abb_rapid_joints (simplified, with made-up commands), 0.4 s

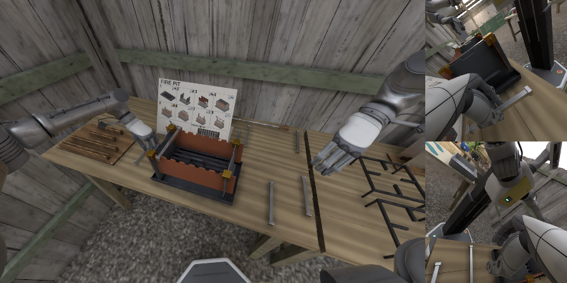R joints 60 106 -56 127 153 -77 -100, 364 -345 247, 3 22 -98, -59 79 16, 42, tips 14 22 134, 25 80 135, 7 79 135, -11 81 132. L joints 63 56 -64 81 119 -80 -82, 623 266 62, -4 2 -100, 42 91 0, 6, tips 16 -38 134, 26 -60 136, 7 -60 135, -12 -60 131. Torso joints 763. Base. Camera 136 -6 602, 69 -5 -72, -7 -100 0
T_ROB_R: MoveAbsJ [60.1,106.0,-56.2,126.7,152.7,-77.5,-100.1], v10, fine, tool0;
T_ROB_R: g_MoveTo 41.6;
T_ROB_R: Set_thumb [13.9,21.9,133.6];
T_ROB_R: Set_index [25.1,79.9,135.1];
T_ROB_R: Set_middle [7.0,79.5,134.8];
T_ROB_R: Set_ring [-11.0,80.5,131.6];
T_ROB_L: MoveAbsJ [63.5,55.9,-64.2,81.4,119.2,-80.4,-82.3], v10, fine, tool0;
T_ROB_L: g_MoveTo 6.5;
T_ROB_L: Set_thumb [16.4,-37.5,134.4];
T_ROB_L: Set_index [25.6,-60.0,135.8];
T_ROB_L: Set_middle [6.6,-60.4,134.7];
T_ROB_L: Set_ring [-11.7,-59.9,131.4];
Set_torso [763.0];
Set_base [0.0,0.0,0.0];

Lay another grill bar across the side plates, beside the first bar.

T_ROB_R: MoveAbsJ [59.9,105.9,-56.3,126.7,152.5,-77.3,-100.3], v10, fine, tool0;
T_ROB_R: g_MoveTo 41.8;
T_ROB_R: Set_thumb [14.3,22.1,133.6];
T_ROB_R: Set_index [24.4,79.8,134.9];
T_ROB_R: Set_middle [7.0,79.4,134.9];
T_ROB_R: Set_ring [-11.0,79.8,131.5];
T_ROB_L: MoveAbsJ [69.8,60.2,-60.7,85.0,124.0,-86.6,-76.1], v300, fine, tool0;
T_ROB_L: g_MoveTo 0.0;
T_ROB_L: Set_thumb [19.1,-64.1,123.7];
T_ROB_L: Set_index [22.6,-44.0,128.8];
T_ROB_L: Set_middle [6.1,-55.1,132.2];
T_ROB_L: Set_ring [-11.5,-56.4,129.5];
Set_torso [764.9];
